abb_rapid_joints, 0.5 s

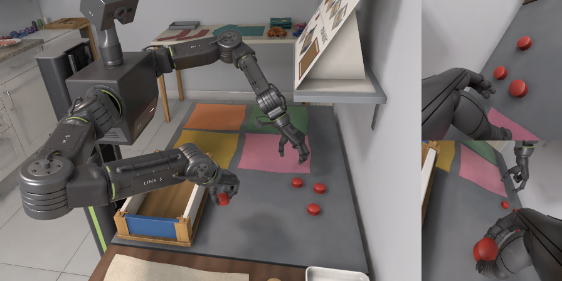R joints 110 79 -120 125 96 -43 -14, 425 -238 109, 1 0 -100, 57 82 0, 28, tips 12 17 104, 20 57 106, 6 58 105, -9 35 47, -18 35 43. L joints 100 22 -119 87 70 -39 54, 604 31 71, -1 0 -100, -90 44 1, 56, tips 12 -5 104, 20 -73 105, 6 -74 105, -8 -34 55, -18 -33 50. Torso joints 645. Base. Camera 581 -908 713, -22 82 -52, 97 21 -7
T_ROB_R: MoveAbsJ [110.4,78.7,-120.2,124.8,95.8,-42.9,-14.5], vmax, fine, tool0;
T_ROB_R: g_MoveTo 27.8;
T_ROB_R: Set_thumb [12.1,17.0,104.4];
T_ROB_R: Set_index [20.3,57.0,106.1];
T_ROB_R: Set_middle [5.6,57.7,104.6];
T_ROB_R: Set_ring [-8.6,35.5,47.2];
T_ROB_R: Set_little [-18.3,35.0,42.8];
T_ROB_L: MoveAbsJ [100.1,22.3,-118.7,87.0,69.6,-38.8,54.0], vmax, fine, tool0;
T_ROB_L: g_MoveTo 55.8;
T_ROB_L: Set_thumb [12.2,-5.1,104.4];
T_ROB_L: Set_index [19.8,-73.5,105.2];
T_ROB_L: Set_middle [5.7,-73.7,105.3];
T_ROB_L: Set_ring [-8.0,-34.1,55.0];
T_ROB_L: Set_little [-17.6,-33.1,49.9];
Set_torso [645.4];
Set_base [0.0,0.0,0.0];

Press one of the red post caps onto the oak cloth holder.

T_ROB_R: MoveAbsJ [111.2,97.8,-116.6,129.6,105.8,-56.7,-37.0], vmax, fine, tool0;
T_ROB_R: g_MoveTo 12.8;
T_ROB_R: Set_thumb [14.4,35.8,99.8];
T_ROB_R: Set_index [18.4,44.4,102.8];
T_ROB_R: Set_middle [4.6,52.2,102.3];
T_ROB_R: Set_ring [-8.8,35.2,47.4];
T_ROB_R: Set_little [-18.0,35.0,42.7];
T_ROB_L: MoveAbsJ [95.5,14.2,-117.2,77.4,68.5,-38.9,55.2], vmax, fine, tool0;
T_ROB_L: g_MoveTo 56.2;
T_ROB_L: Set_thumb [12.2,-4.9,104.4];
T_ROB_L: Set_index [19.8,-73.8,105.2];
T_ROB_L: Set_middle [5.7,-73.9,105.3];
T_ROB_L: Set_little [-17.4,-33.2,49.9];
Set_base [0.0,-0.1,0.0];
